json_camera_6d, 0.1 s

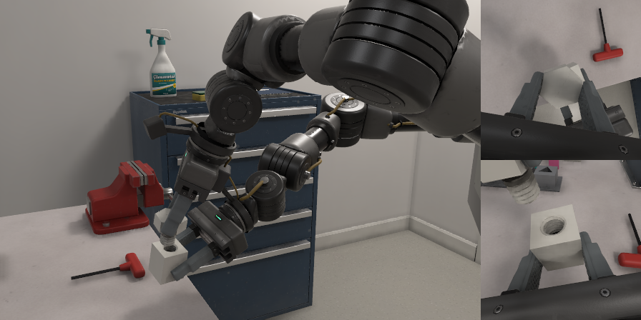R -116 173 767, -78 51 -36, -59 -42 69, 43. L -104 89 702, -45 82 35, -1 -39 92, 43. Camera 435, 0 -97 -26
{"right": {"position": [-0.116, 0.173, 0.767], "rotation": [-0.203, -0.749, -0.631, -0.591, -0.420, 0.689], "gripper": 0.043}, "left": {"position": [-0.104, 0.089, 0.702], "rotation": [-0.893, -0.410, -0.187, -0.011, -0.394, 0.919], "gripper": 0.043}}

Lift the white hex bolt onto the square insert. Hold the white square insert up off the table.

{"right": {"position": [-0.114, 0.175, 0.757], "rotation": [-0.157, -0.740, -0.654, -0.624, -0.439, 0.647], "gripper": 0.034}, "left": {"position": [-0.098, 0.093, 0.711], "rotation": [-0.887, -0.414, -0.203, -0.019, -0.408, 0.913], "gripper": 0.039}}
